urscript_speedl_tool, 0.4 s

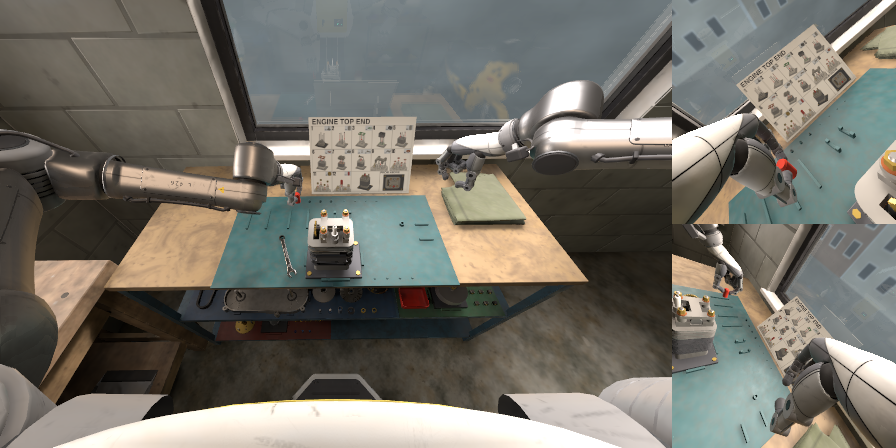R 293 369 445, 0 100 0, -57 0 82, 10, tips 17 32 122, 18 70 124, 7 47 80, -11 43 71. L -122 480 505, 5 100 3, -21 4 -98, 3, tips 17 -37 122, 19 -64 124, 7 -49 68, -11 -46 60. Base. Head 0 50. Camera 667, 0 77 64, 100 0 0

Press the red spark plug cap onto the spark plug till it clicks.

speedl(in_tool([0.001, 0.000, 0.000, 0.00, 0.00, 0.00]), a=5) # right
rq_move(230) # right
set_thumb([0.000, 0.000, 0.000]) # right
set_index([0.000, 0.000, 0.000]) # right
set_middle([0.000, 0.000, 0.000]) # right
set_ring([0.000, 0.000, 0.000]) # right
speedl(in_tool([0.187, 0.142, -0.112, -0.06, 0.04, 1.38]), a=5) # left
rq_move(255) # left
set_thumb([0.000, 0.000, 0.000]) # left
set_index([0.000, 0.000, 0.000]) # left
set_middle([0.000, 0.000, 0.000]) # left
set_ring([0.000, 0.000, 0.000]) # left
set_base([0.000, 0.000, 0.000])
set_head([0.00, 0.00])
